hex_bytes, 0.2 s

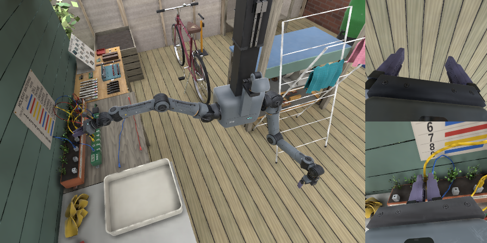R -749 937 808, -92 26 -30, -31 0 95, 11. L 795 1535 694, 0 100 0, 98 0 20, 94. Base. Camera 1976, -6 74 67, 100 9 0

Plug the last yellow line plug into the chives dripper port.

7C97A983B7FC8367F6FFF800800800800800800000804801800
